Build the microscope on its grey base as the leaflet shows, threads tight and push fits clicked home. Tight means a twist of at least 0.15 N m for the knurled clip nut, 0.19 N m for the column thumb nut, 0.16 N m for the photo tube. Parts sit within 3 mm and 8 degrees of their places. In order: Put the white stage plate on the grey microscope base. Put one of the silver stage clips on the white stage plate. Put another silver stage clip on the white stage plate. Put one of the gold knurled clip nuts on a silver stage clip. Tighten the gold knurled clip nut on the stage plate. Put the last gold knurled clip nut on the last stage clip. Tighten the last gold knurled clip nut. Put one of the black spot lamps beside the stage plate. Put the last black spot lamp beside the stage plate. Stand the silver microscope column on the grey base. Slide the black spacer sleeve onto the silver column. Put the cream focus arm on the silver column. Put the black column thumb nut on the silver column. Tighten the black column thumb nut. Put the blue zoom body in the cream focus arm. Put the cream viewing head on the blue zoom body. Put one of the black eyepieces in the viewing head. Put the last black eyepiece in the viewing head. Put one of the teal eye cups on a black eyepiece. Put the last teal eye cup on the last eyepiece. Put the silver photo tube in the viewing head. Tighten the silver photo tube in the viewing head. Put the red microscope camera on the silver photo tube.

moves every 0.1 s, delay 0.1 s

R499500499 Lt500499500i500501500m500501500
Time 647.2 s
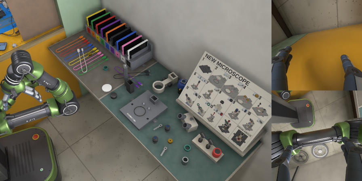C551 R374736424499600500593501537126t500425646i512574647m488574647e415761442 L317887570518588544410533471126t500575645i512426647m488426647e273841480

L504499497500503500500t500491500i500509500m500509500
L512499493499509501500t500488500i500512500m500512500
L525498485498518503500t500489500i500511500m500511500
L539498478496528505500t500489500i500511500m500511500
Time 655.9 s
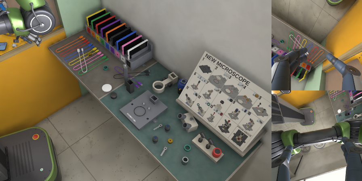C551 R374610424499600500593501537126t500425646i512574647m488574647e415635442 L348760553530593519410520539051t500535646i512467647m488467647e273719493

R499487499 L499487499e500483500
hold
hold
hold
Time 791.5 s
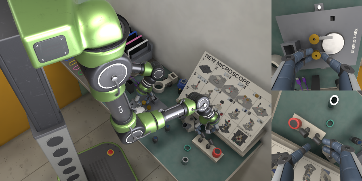C551 R583786417500600500402500518030t500476646i512523647m488523646e491713379 L510804475500600500413500450022t500520645i512482646m488481647e448712472

hold
L499500500500503500500t500497501i500504501m500505500
L499501500500508500500m500506500
L499501500500520500500t500496500i500505500
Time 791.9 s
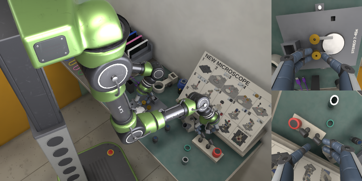C551 R583786417500600500402500518030t500476646i512523647m488523646e491713379 L510805475500600500413500450023t500521645i512480647m488480647e448712472

L499500500500530500500m500503499
L499499500500526500500t500492497i500505498m500506498
Lt500487494i500509496m500510496
Lt500486494i500510496m500511496
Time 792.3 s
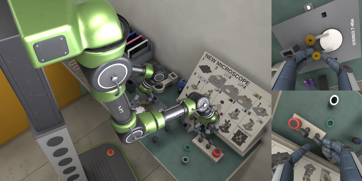C551 R583786417500600500402500518030t500476646i512523647m488523646e491713379 L510805475500600500403500475017t500518645i512485647m488484647e449712472

Lt500489496i500508497m500510496
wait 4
L500498499
hold
hold
L500497499500497499500t500494498i500504499m500505499
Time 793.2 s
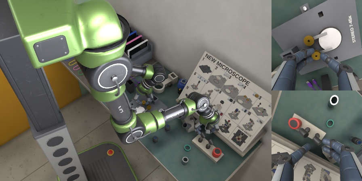C551 R583786417500600500402500518030t500476646i512523647m488523646e491713379 L510805475500600500402500479015t500517645i512486646m488485646e449712472

L500495499500493499500t500499500i500499500m500501500
L500496499500482500500t500501500i500498500m500499500
L500498499500473500500t500502500i500497500m500498500
L499500499500476500500t500503499i500496500m500497499
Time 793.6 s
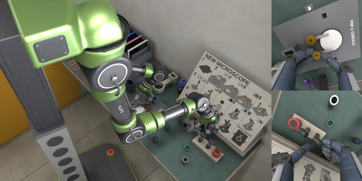C551 R583786417500600500402500518030t500476646i512523647m488523646e491713379 L510804475500600501407500463019t500519645i512484646m488483647e448712472

hold
Lt500501500i500497500m500497500
hold
Li500498500
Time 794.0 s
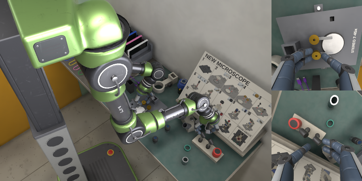C551 R583786417500600500402500518030t500476646i512523647m488523646e491713379 L510804475500600500412500452024t500521645i512480646m488480647e448712472

L499499500t500501500
L499500500500501500500t500496500i500504500m500505500
L499500500500504500500
L499501500500512500500m500505500
L499500501500523500500t500501500i500501500m500501500
L499500500500525500500t500496498i500502499m500504498
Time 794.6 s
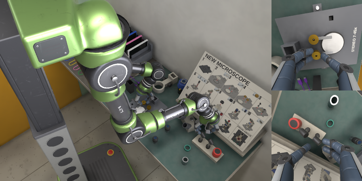C551 R583786417500600500402500518030t500476646i512523647m488523646e491713379 L510804475500600500409500459018t500519645i512483646m488483647e448712472

L499500500500517500500t500492497i500505498m500506497
Lt500491497i500506498m500506498
Lt500491497m500507498
L500499500500501500500t500490496i500505498m500508497
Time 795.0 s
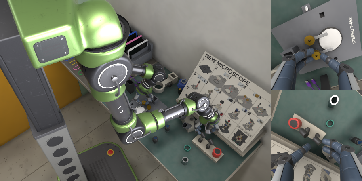C551 R583786417500600500402500518030t500476646i512523647m488523646e491713379 L510805475500600500403500477015t500517644i512485645m488485646e449712472

hold
Li500506498
Lt500493498i500504499m500506498
L500498500500497500500t500497499i500501499m500502499
L500497499500492500500t500501500i500499500m500499500
L500497499500481500500t500502500i500498500m500498500
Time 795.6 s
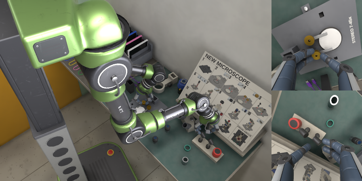C551 R583786417500600500402500518030t500476646i512523647m488523646e491713379 L510805475500600500403500477015t500517645i512486645m488485646e449712472

L500498499500472500500t500502500i500497500m500498500
L499500499500476500500m500498500
hold
hold
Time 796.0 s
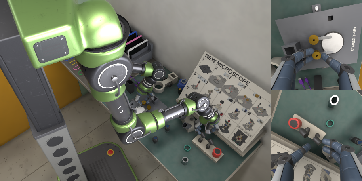C551 R583786417500600500402500518030t500476646i512523647m488523646e491713379 L510804475500600500412500453020t500520645i512483645m488482646e448712472

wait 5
L498500500
hold
Li500499500m500498500
Lt500501500i500498501
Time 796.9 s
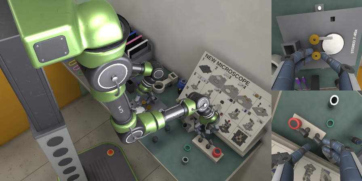C551 R583786417500600500402500518030t500476646i512523647m488523646e491713379 L510804475500600500414500450021t500520645i512482645m488482646e448712472

Li500497501
Lt500501501
Lt500498501i500503501m500503501
L500500500500503500500t500496501m500504501
L499501500500507500500t500495500i500504500m500505500
L499501500500520500500t500498499m500502499
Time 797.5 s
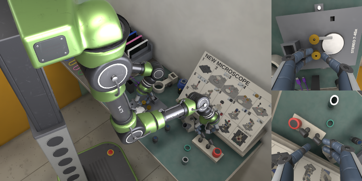C551 R583786417500600500402500518030t500476646i512523647m488523646e491713379 L510804475500600500412500452019t500519646i512483647m488483647e448712472

L499501501500529500500t500493497i500505498m500506498
L499500500500526500500t500488495i500509497m500509497
Lt500486494i500510496m500511496
hold
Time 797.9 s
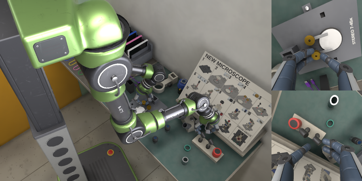C551 R583786417500600500402500518030t500476646i512523647m488523646e491713379 L510805475500600500403500477014t500517645i512486646m488485646e449712472

Lt500489496i500507498m500509497
L500499500t500487495i500508497m500510496
Lt500490497i500507498m500508498
L500498500500499500500t500495499i500503499m500504499
L500497500500496500500t500499500i500500499m500500501
L500497500500488500500t500501500i500498500m500498500
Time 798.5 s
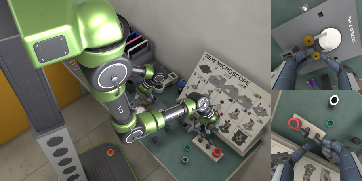C551 R583786417500600500402500518030t500476646i512523647m488523646e491713379 L510805475500600500402500479015t500517645i512486646m488485646e449712472

L500498499500476499500t500502499i500497500m500497499
L499499499500473499500t500502499i500497500m500497499
L498500499500481500500
hold
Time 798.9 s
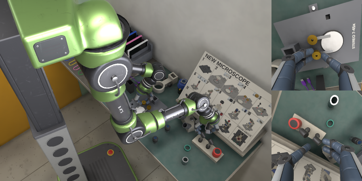C551 R583786417500600500402500518030t500476646i512523647m488523646e491713379 L510804475500600500409500459020t500520645i512483646m488482646e448712472

L499500500500497500500i500498500m500498500
Lt500501501i500498501
Li500498501
Lt500498501i500503501m500503501
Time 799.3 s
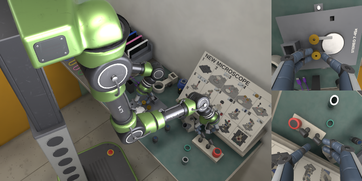C551 R583786417500600500402500518030t500476646i512523647m488523646e491713379 L510804475500600500413500451024t500521645i512480646m488480646e448712472

L499500500500503500500t500496500i500505500
L499501500500507500500t500495500i500505500m500504500
L500501500500518500500t500499500i500501500m500501500
L500500500500526500500t500494497i500505498m500505498
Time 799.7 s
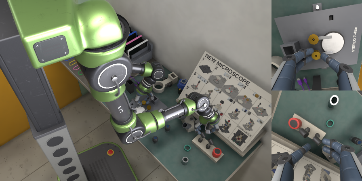C551 R583786417500600500402500518030t500476646i512523647m488523646e491713379 L510805475500600500410500456019t500519646i512483647m488483647e448712472

L499500500500522500500t500487494i500510496m500509496
Lt500489495i500508497m500508497
L500499500500505500500t500489496
Lt500491497
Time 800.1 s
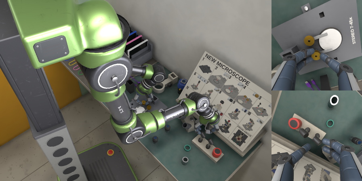C551 R583786417500600500402500518030t500476646i512523647m488523646e491713379 L510805475500600500403500477014t500517644i512486646m488484646e449712472

hold
Lt500489495i500507497m500508497
L500498500500498500500t500494498i500504499m500504499
L499496500500495500500t500499500i500499500m500500501
L499496500500487500500t500501500i500498500m500498500
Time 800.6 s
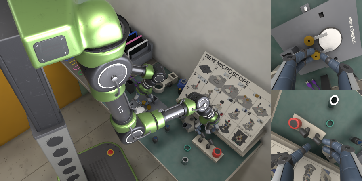C551 R583786417500600500402500518030t500476646i512523647m488523646e491713379 L510805475500600500403500477015t500517645i512486646m488484646e449712472

L499498500500476500500t500502500i500497500m500497500
L499499499500473500500m500498499
L499500499500481500500
Lt500501500
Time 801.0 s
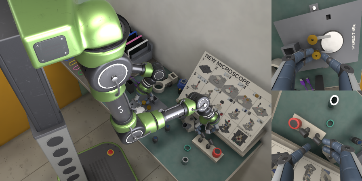C551 R583786417500600500402500518030t500476646i512523647m488523646e491713379 L510804475500600500410500457020t500520645i512483646m488482646e448712472

Lt500500499i500499500
Lt500501500i500497500m500499500
Lm500498501
L499500500t500498501i500503501m500502501
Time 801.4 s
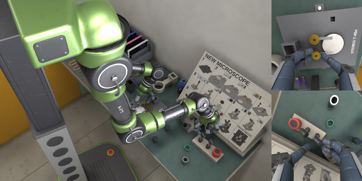C551 R583786417500600500402500518030t500476646i512523647m488523646e491713379 L510804475500600500414500450022t500520644i512482646m488481646e448712472

L499501500500503500500t500497501m500503501
L499501500500507500500t500496500m500504500
L499501500500520500500t500499500i500501500m500501500
L499500501500530500500t500494498i500505498m500504498
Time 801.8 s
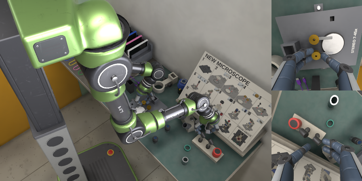C551 R583786417500600500402500518030t500476646i512523647m488523646e491713379 L510805475500600500412500452019t500519646i512484647m488483647e448712472

L499500501500526500500t500488495i500510496m500509497
Lt500483493i500513495m500512496
Lt500490496i500507497m500507498
Lt500489496i500507497
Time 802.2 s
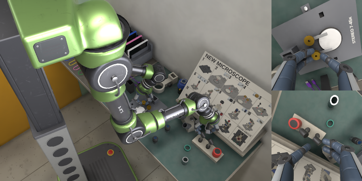C551 R583786417500600500402500518030t500476646i512523647m488523646e491713379 L510805475500600500402500479014t500517645i512486646m488485646e449712472

Lm500507497
hold
L500498500500499500500t500495498i500504499m500504499
L500497500500496500500t500501500i500500501m500500501
L500496500500488499500t500501500i500498500m500498500
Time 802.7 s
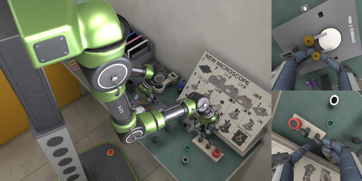C551 R583786417500600500402500518030t500476646i512523647m488523646e491713379 L510805475500600500402500478015t500517645i512486646m488484646e449712472

L499498499500476499500t500502500i500497500m500497500
L499499499500473500500t500502499i500497499
L499500499500481500500t500501500m500498500
L499500500500491500500
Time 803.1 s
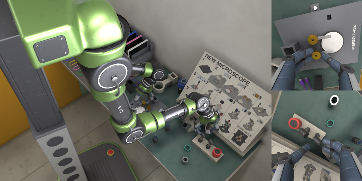C551 R583786417500600500402500518030t500476646i512523647m488523646e491713379 L510804475500600500411500454021t500520645i512482646m488482646e448712472

Li500497500m500498500
Lt500501500
Li500498501
Lt500497500i500503500m500504500
L499500500500503500500i500504500
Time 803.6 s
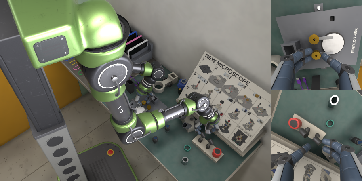C551 R583786417500600500402500518030t500476646i512523647m488523646e491713379 L510804475500600500413500451025t500521645i512480646m488480646e448712472

L499501500500507500500t500496500i500504500m500504500
L500501500500517500500t500501500i500504500m500504500
L499501500500526500500t500497499i500501499m500502499
L499500500500522500500t500490497i500505498m500506498
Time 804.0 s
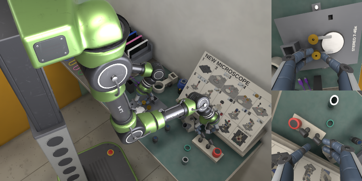C551 R583786417500600500402500518030t500476646i512523647m488523646e491713379 L510805475500600500409500459019t500519645i512483646m488484647e448712472

L499500500500513500500t500484493i500509496m500510496
Lt500487495i500509497m500509497
Lt500490496i500507498m500508497
Lt500489496i500508498m500509497
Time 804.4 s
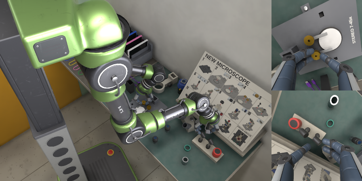C551 R583786417500600500402500518030t500476646i512523647m488523646e491713379 L510805475500600500403500477014t500516644i512485645m488485646e449712472

Lt500487495i500509497m500510496
L500498500500498500500t500493497i500505498m500505498
L500497499500496500500t500499500i500499500m500499500
L500496499500487500500t500501500i500498500m500498500
L500497499500476500500t500502500i500497500m500497500
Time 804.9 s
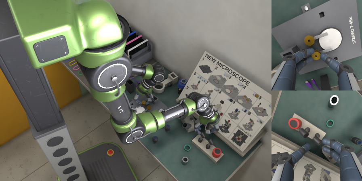C551 R583786417500600500402500518030t500476646i512523647m488523646e491713379 L510805475500600500403500476016t500518644i512485646m488485646e449712472

L499499499500473500500
L499500500500481500500
L499500500
hold
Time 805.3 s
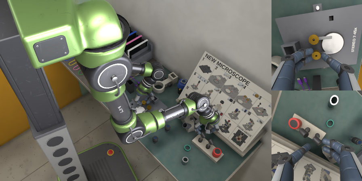C551 R583786417500600500402500518030t500476646i512523647m488523646e491713379 L510804475500600500412500452021t500520645i512482646m488482646e448712472

hold
hold
L499500500500503500500t500497501i500503501m500503501
L499501500500507500500
L499501500500520500500t500502501i500503501m500504501
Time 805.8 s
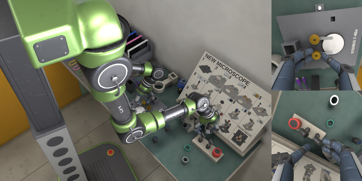C551 R583786417500600500402500518030t500476646i512523647m488523646e491713379 L510804475500600500413500450020t500519645i512482646m488482646e448712472

L499501500500530500500t500497499i500501499m500502499
L499501500500526500500t500490496i500505497m500506497
L499500500t500484494i500509496m500509496
L499499500500505500500t500489496i500506498m500507497
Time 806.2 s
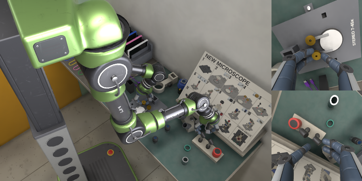C551 R583786417500600500402500518030t500476646i512523647m488523646e491713379 L510805475500600500403500475016t500518645i512485646m488485646e449712472

Lt500488495i500507498m500508497
Lt500487495i500508498m500510497
Lt500490496i500506498m500508497
hold
Lt500492497i500504499m500506498
L500497500500497500500t500497499i500502499m500502499
L500496500500493500500t500501500i500499500m500499500
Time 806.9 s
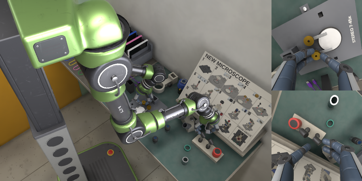C551 R583786417500600500402500518030t500476646i512523647m488523646e491713379 L510805475500600500402500479015t500517645i512486646m488485646e449712472

L500497500500482500500t500502500i500498500m500498500
L499498499500473500500t500502500i500497500m500497500
L499500499500476500500
hold
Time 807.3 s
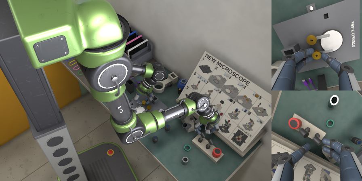C551 R583786417500600500402500518030t500476646i512523647m488523646e491713379 L510804475500600500407500463020t500520645i512484646m488483646e449712472

Li500498500m500498500
Li500498500
Lt500501500i500497500
Lm500499500
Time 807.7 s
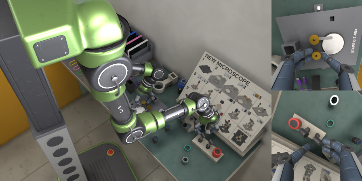C551 R583786417500600500402500518030t500476646i512523647m488523646e491713379 L510804475500600500412500452023t500520645i512481646m488480646e448712472

L499500500500501500500t500496500i500503500m500504500
L499501500500504500500
L499501500500512499500m500504500
L499500500500523499500t500502500i500503500m500501500
L499500500500525500500t500497499i500501500m500502499
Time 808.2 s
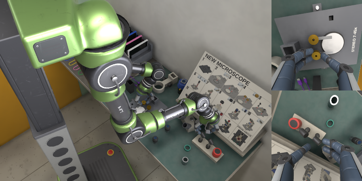C551 R583786417500600500402500518030t500476646i512523647m488523646e491713379 L510805475500600500410500456019t500519645i512483646m488483646e448712472

L499500500500517500500t500490497i500505499m500506498
L499500500500508500500t500484494i500509497m500510497
Lt500491497i500504498m500506498
Lt500491497i500505498m500507498
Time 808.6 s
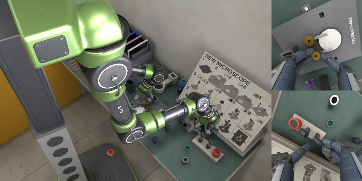C551 R583786417500600500402500518030t500476646i512523647m488523646e491713379 L510805475500600500403500477015t500517645i512485646m488484646e449712472

Lt500489496i500506498m500509497
L500499500t500492497i500504498m500506498
L500498500500497500500t500497499i500501499m500502499
L500496500500492500500t500501500i500499500m500499500
L500497500500481500500t500502500i500498500m500498500
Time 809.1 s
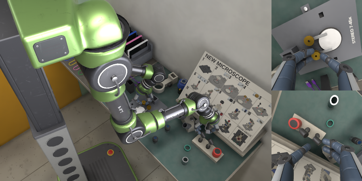C551 R583786417500600500402500518030t500476646i512523647m488523646e491713379 L510805475500600500403500476016t500518645i512485645m488484646e449712472

L500498500500472500500t500502500i500497500m500497500
L499500499500476500500
hold
hold
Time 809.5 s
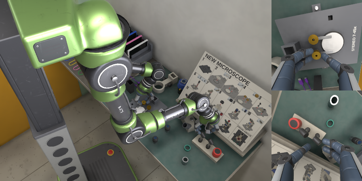C551 R583786417500600500402500518030t500476646i512523647m488523646e491713379 L510804475500600500412500453021t500520645i512483645m488481646e448712472

Lt500501500i500498501m500499500
hold
Lt500502500i500498501
L499500500500501500500t500496500i500504500m500504500
L499501500500504500500i500504500
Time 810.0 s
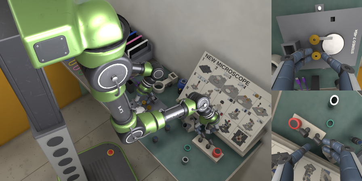C551 R583786417500600500402500518030t500476646i512523647m488523646e491713379 L510804475500600500414500450024t500521645i512480646m488480646e447712472

L499501500500513500500i500504500m500504500
L499500501500526500500t500499500i500499500m500499500
L499500501500529500500t500494498i500504499m500504499
L499500500500521500500t500487495i500509497m500509497
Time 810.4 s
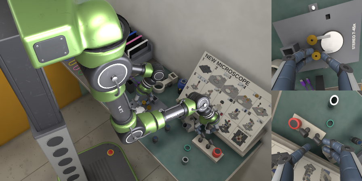C551 R583786417500600500402500518030t500476646i512523647m488523646e491713379 L510805475500600500406500467019t500519646i512483646m488482646e448712472

Lt500483492i500512495m500512495
Lt500486494i500509496m500510496
Lt500486494i500509497m500511496
Li500509497
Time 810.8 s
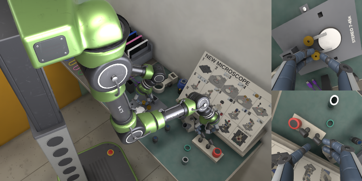C551 R583786417500600500402500518030t500476646i512523647m488523646e491713379 L510805475500600500402500479014t500516644i512486645m488484646e449712471

Lt500489496i500507498m500508497
L500497500500497500500t500496499i500502499m500503499
L500496500500493500500t500501500i500499500m500499500
L500497500500481500500t500502500i500498500m500498500
L500498500500472500500t500502500i500497500m500497500
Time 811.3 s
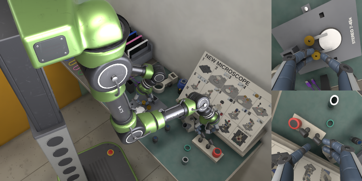C551 R583786417500600500402500518030t500476646i512523647m488523646e491713379 L510804475500600500403500474017t500518645i512485646m488483646e449712472

L499500499500476500500t500500499m500498500
Lt500500499
L499500499500495500500
hold
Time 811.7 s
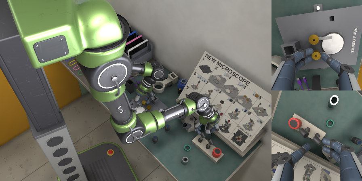C551 R583786417500600500402500518030t500476646i512523647m488523646e491713379 L510804475500600500412500452021t500520644i512483646m488481646e448712472

Li500499500
Lt500501501i500498500m500499500
L499500500500502500500t500498502i500503501m500503501
L499501500500504500500t500498501
L499501500500512500500t500496500m500504500
